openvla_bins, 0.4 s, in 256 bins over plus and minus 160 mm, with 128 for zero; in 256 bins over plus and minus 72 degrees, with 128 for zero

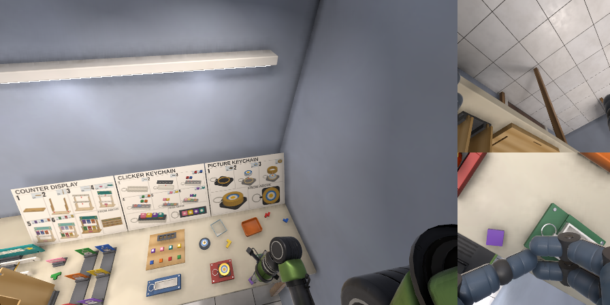R 124 457 732, -3 48 87, 62 -67 40, 0, tips 0 -6 129, 12 6 131, -12 6 131. L -583 648 443, -33 72 61, -49 42 -76, 126, tips 0 75 145, 12 -74 147, -12 -74 147. Base. Camera 1751, 0 -72 -69

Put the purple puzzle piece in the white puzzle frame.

121 140 128 140 96 88 54 128 118 128 128 138 128 128 138 128 128 128 128 128 128 128 255 128 128 128 128 128 128 128 128 128 128 128 128
